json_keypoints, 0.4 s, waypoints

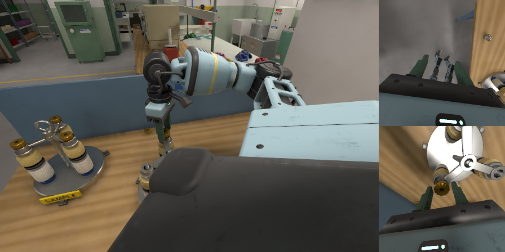R 373 -436 225, 0 0 -100, -16 99 0, 46. L 398 253 316, 0 1 -100, 31 -95 -1, 64. Base. Head -66 38. Camera 123 -79 578, 32 -72 -61, -91 -41 0
{"right": {"points": [372.7, -435.9, 344.6, 378.4, -468.1, 224.5, 367.5, -403.0, 224.6]}, "left": {"points": [397.8, 252.1, 436.4, 410.9, 213.0, 316.1, 385.1, 292.6, 316.6]}, "base": [0.0, 0.0, 0.000], "head": [-1.149, 0.660]}

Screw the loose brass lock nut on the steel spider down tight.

{"right": {"points": [372.6, -435.9, 344.4, 372.9, -449.1, 224.4, 373.0, -422.1, 224.4]}, "left": {"points": [397.8, 252.0, 436.3, 410.9, 213.0, 316.1, 385.2, 292.6, 316.5]}}
